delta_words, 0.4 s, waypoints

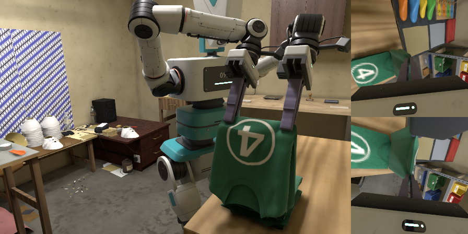R 134 161 597, -33 83 -44, -50 -55 -67, 7. L 243 160 515, -33 84 -44, -50 -55 -67, 6. Base. Camera 1212, -1 24 97, 100 4 0

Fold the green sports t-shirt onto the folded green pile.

R right 9 down 22 away 12 tipnear 1 tipleft 1 close 2 L right 9 down 23 away 12 tipnear 1 tipleft 1 close 2 B500500500
